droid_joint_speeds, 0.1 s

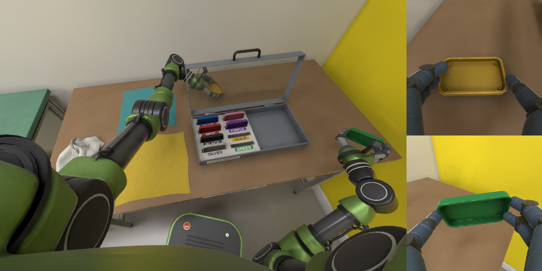R joints 45 -8 133 56 -68 48, 506 -488 988, 81 -55 -18, -54 -83 11, 91, tips 0 -55 146, 12 57 146, -12 50 146. L joints 5 55 33 58 -105 10, 790 92 879, 45 -67 -59, -86 -50 -9, 88, tips 0 54 146, 12 -45 148, -12 -57 147. Torso joints 508. Base. Camera 102 13 1499, 52 10 -85, 19 -98 0

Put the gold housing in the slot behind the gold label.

[0.00, 0.00, 0.00, 0.00, 0.00, 0.00, 0.40, 0.000, 0.000, 0.000, 0.000, 0.000, 0.000, 0.000, 0.000, 0.000, 0.04, 0.06, -0.03, 0.00, -0.04, 0.00, 0.42, 0.000, 0.000, 0.000, 0.000, 0.000, 0.000, 0.000, 0.000, 0.000, 0.000, 0.000, 0.000, 0.00]
